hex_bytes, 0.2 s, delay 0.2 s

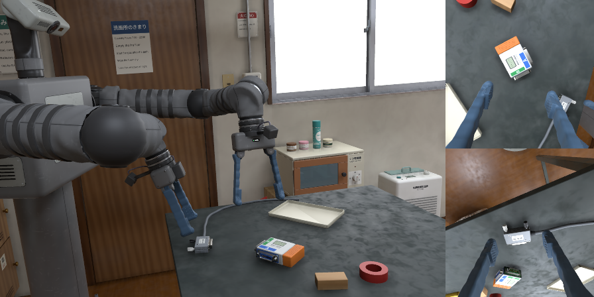R -113 377 913, 34 94 0, 2 0 100, 81. L 69 315 893, 4 98 -18, -97 0 -23, 94. Camera 448, -1 21 98, 100 6 0

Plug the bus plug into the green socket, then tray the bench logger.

80580280D8008008005918D87C08CA86881E6303DF
